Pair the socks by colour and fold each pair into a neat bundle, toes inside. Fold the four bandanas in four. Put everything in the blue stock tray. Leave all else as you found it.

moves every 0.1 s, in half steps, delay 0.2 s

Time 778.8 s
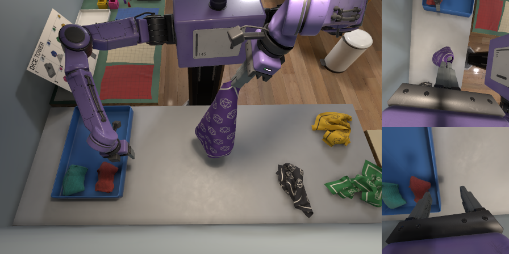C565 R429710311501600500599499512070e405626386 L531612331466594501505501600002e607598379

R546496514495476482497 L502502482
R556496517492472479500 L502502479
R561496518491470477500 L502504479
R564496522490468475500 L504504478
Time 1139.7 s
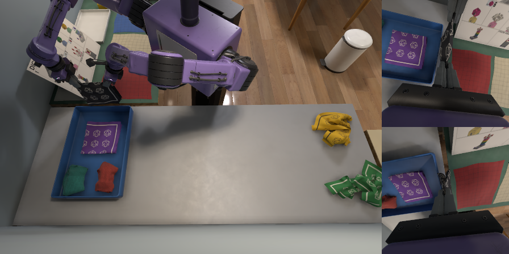C565 R368699395509599504498496600005e384628471 L401699395445583503500496600006e483614341

R497546432513500501500 L501548428512504492500
R497542419511500502500 L502544416512502489500
R498538413511498502500 L502542411511502488500
R498536413508498502500 L501540414511504488500
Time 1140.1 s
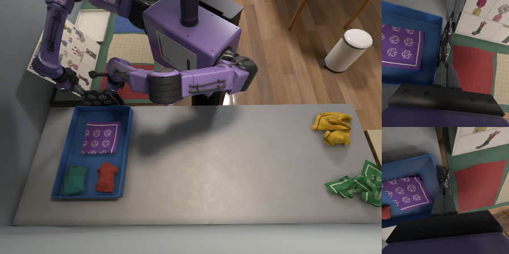C565 R368708388510599512500488599004e381624455 L400708388447584510503490599006e484622331

R499534418508500502500 L501536417511504488500
R499532421507500503500 L500534420512504489500
R499530421507500503500 L500532422513504491500
R499528421507500503500 L500530422513504491500
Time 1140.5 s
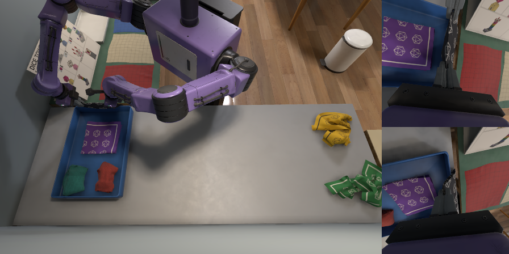C565 R367714375509598518499482598004e381624436 L400714375454587517504483599006e488629322

R499530421e518534410 L499530421512504489500
R500532422502500503500e520540416 L500530422512504489500
R498534423e521546422 L501534424511504488500
R499536425501500504500e529546422 L499536425511504488500
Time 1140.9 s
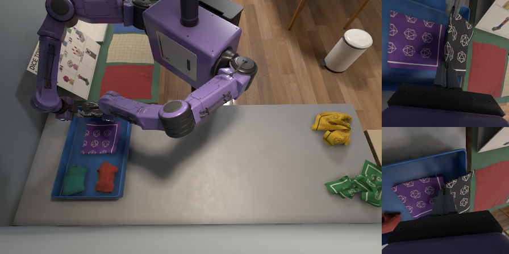C565 R367719362508597522499478598004e384629420 L400719362459588524505476597006e492638315

R498538426e534550423 L499540425510504486500
R499540428e538556428 L499542428510504486500
R499544428498498504500e540566428 L498544431508504487500
R499546432 L499546432506502488500
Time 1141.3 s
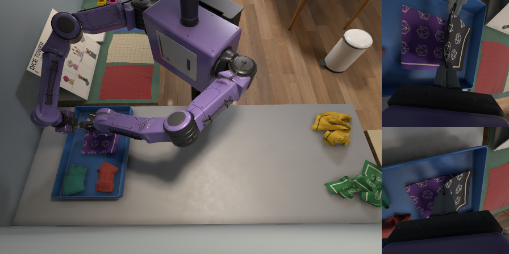C565 R367725350507597523499477597004e389638407 L400725350466589530505470595006e494646313

R498550438496500505500 L499548440506502491500
R498550445493500505500 L501548446507502493500
R500544454493500505500 L501544456505502494500
R500536466 L500536466
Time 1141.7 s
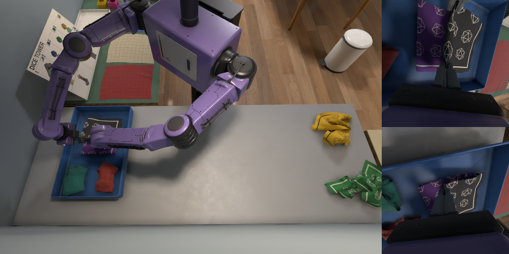C565 R366733339505597522499478597004e397650397 L399733339473590535505465594006e492654316

R501522480497500502500 L501522480
L500510490500500500500
hold
R500500500498500501500
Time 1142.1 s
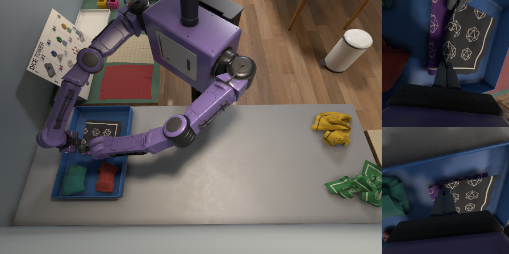C565 R367738333504598520499480598004e403657392 L399738333475589537505463593006e491658318

hold
hold
hold
hold
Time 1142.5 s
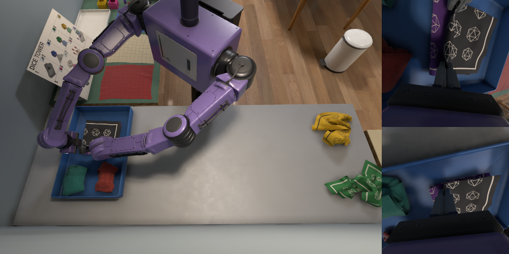C565 R366738333503598519499481598004e402656392 L399738333475589537505463593006e491658318

hold
hold
hold
hold
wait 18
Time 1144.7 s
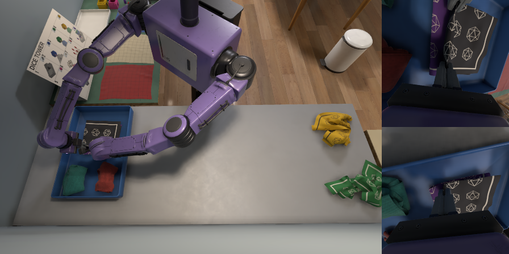C565 R367738333503598519499481598004e402656392 L399738333475589537505463593006e491658318

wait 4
R500498500500500500510
R501498497498500501504 L501500497497500499505
R498498494497500499504 L501498494497500499508
R499498491496500501500 L500498493494500499500
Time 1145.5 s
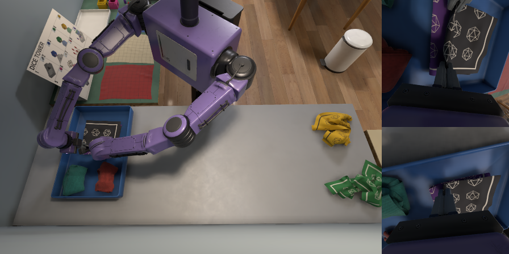C565 R367738333503598519499481598015e402656393 L399738333475589537505463593006e491658318

R499498491494500499509 L500498490494498499507
R502498492493500500500 L500498490493498500500
R500498490493500500507 L500498490493498500507
R499498491493500500500 L499498491
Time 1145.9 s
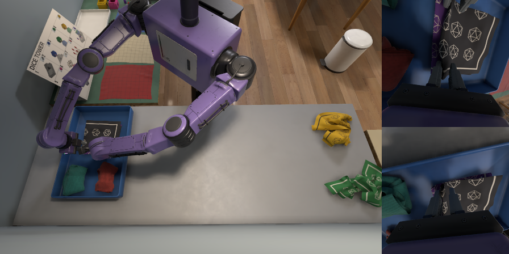C565 R366738332503599517499483599021e402656393 L399738332475591534504466594021e491657318

R500498490 L500498493494500499500
R500498493496500501500
L501498497
hold
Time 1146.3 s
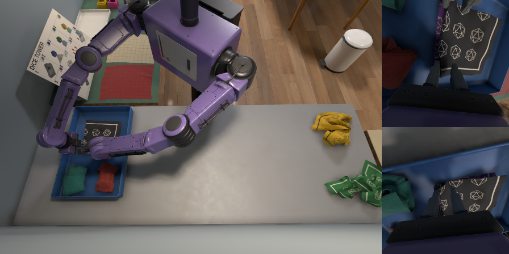C565 R366738331503599513499487599028e401655393 L399738330475592531504469595028e491656318

hold
hold
R500494493494500499500 L500494493493500500500
R500484483487500499500 L500486483486498500503
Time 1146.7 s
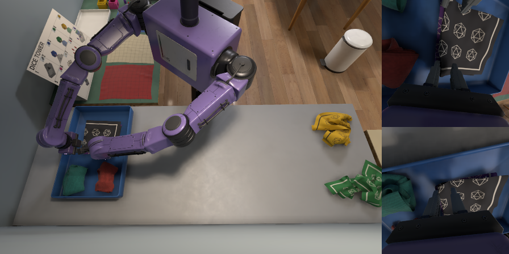C565 R366738330503599512499488599028e401654394 L399738330475592531504469595028e491656318

R499472474482500498500 L502472474477496502500
R499460471478502500503 L503460469471496501504
R500450478481500501500 L508450473473496499500
R500442490486500500504 L510442479478498496500
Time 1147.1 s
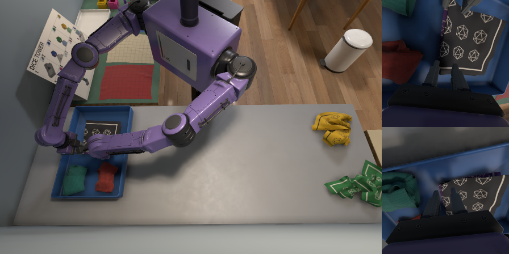C565 R366734327504600504499496600029e398650396 L399734327474594521502479598032e491651316

R502438499490500500500 L517438486482498495500
R504434502492500498500 L520434491487498495503
R506434505 L526434492489498495500
R507434507494500499500 L527434493491500494500
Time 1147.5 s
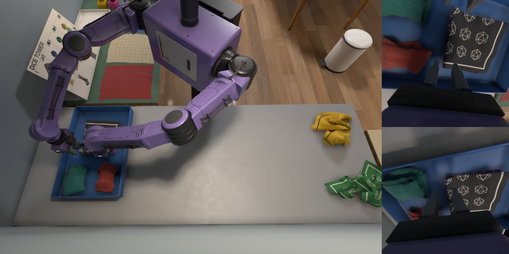C565 R366725325503600497500503600033e393641401 L401725324476597509501491600035e493641314

R507442507 L525444495495500493500
R503454508499500498503e490474524 L520454498
R502472506 L513472498499500496500
R501488504502500499500
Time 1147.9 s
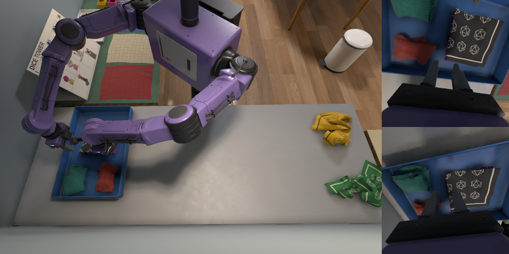C565 R367715327503600494500506600036e391633405 L406715323478597505500495600035e496633313

R501496502
hold
hold
hold
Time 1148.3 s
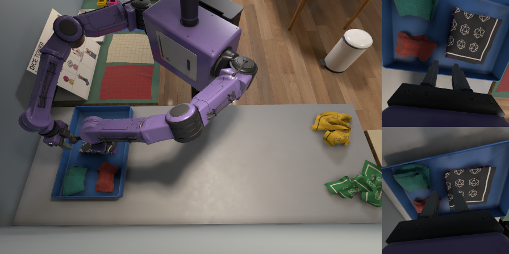C565 R367713327504600495500505600036e390633406 L406713323480598505500495600035e496631313

hold
L519496492499498498500
L539490483498496497503
L570484468495494496500e551458472
L592478458494492495500
L612476451494488492500
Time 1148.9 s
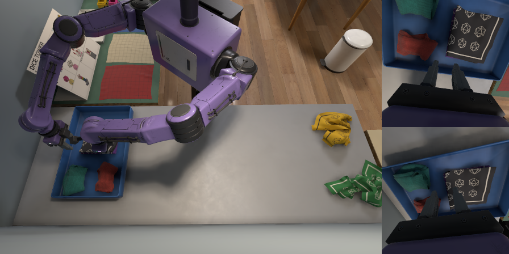C565 R367713327504600495500505600036e391633406 L410713321480598504499496600038e500629310

L624474448494486492500
L632476448496486491500
L633478449496486491500
L635480453496486491500
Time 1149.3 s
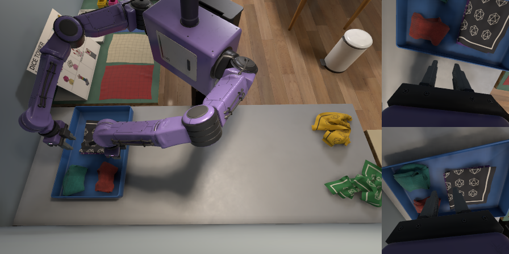C565 R367713327504600495500505600036e391633406 L427709314483599499493499600038e515620304

L636482454496484491500
R500500500 L637486459499484491500
L637490463499484491500
L637496466500484493500
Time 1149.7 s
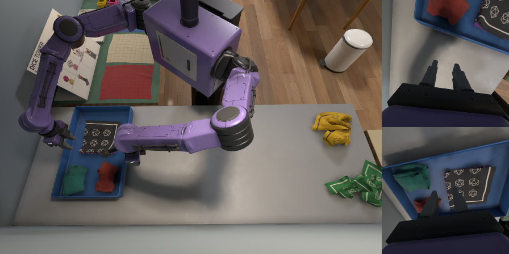C565 R367713327504600495500505600036e391633406 L449705306487599496484502599038e534615301

L638498468502484492500e622494508
L639500469503484493500e627502514
L642500470504484492500
L642500472504482492500
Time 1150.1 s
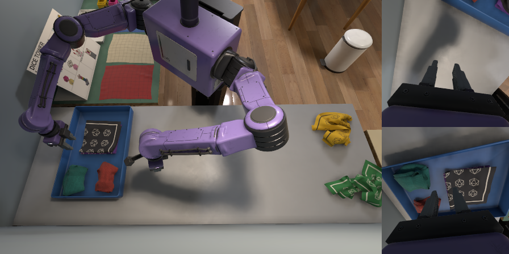C565 R367713327504600495500505600036e391633406 L471705300491599495476503597038e554614301

L642500472504482492500
L642500472504480492500
L640500474504480492500e649618553
L618502481e631690555
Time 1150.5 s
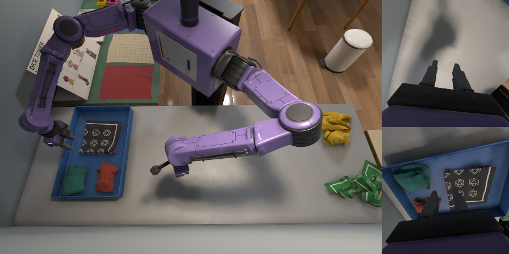C565 R367713327504600495500505600036e391633406 L494704295494600497466501594038e577620307

L589502492504490495500e593738553
L568504497504492495500e551710552
L565504496504488495500
L585504492503486493500
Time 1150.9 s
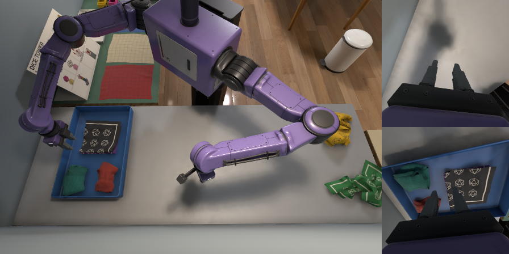C565 R368713327504600495500505600036e391633406 L512704291496600498460500591038e595653315

L607500489503484493500
L631500489502480492500
L646500489500478493500
L648502492500478493500
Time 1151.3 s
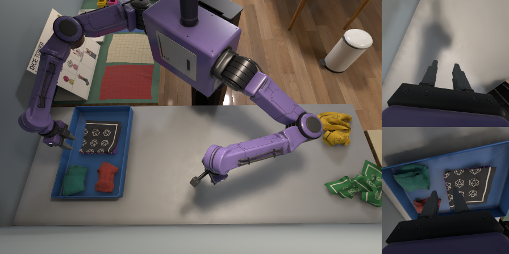C565 R367713327504600495500505600036e391633406 L525704290497600500453499588038e602667328

L648502492500478493500
L646504496500478493500
L647506495500478493500
L647510498498478494500
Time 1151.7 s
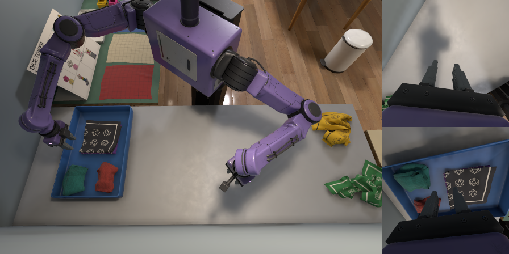C565 R367713327504600495500505600036e391633406 L548705289499600500442500582038e609671346

L649512497498476494500
L648514500498476497500e506506579
L646514501498476497500e502506569
L645516502498476497500e498508560
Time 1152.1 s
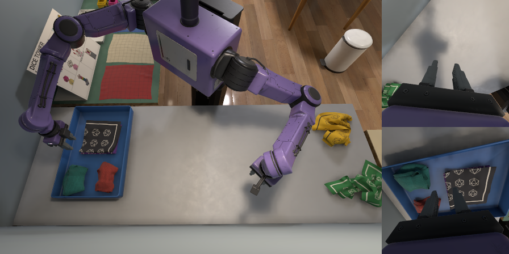C565 R368713327504600495500505600036e391633406 L571706288501600499433502574038e611672361

L645518502499478496500
L644520500499478496500
L642522501498480497500
L641524500497480495500
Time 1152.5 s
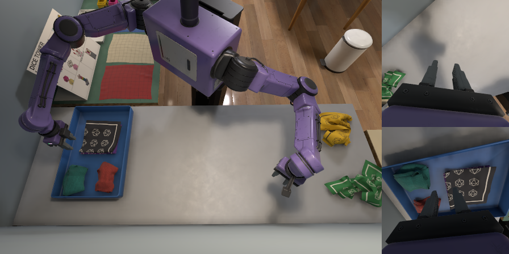C565 R367713327504600495500505600036e391633406 L594709288502600498424503565038e611673370

L639526501497482495500
L636534500499482496500
L635542501499484496500
L634550500498484497500
